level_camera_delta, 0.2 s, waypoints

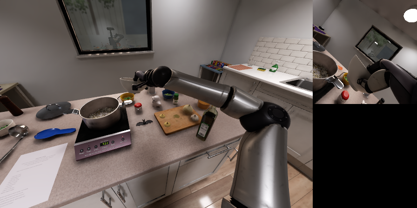R -99 225 467, -42 84 35, -36 -51 78, 0, tips 13 32 103, 18 44 104, 5 41 103, -9 41 101. Base. Head -19 35. Camera 1465, 0 58 81, 100 0 0

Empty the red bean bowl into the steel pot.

R430513478500494505500t501534479i498480488m499490493r500494496 B500500500
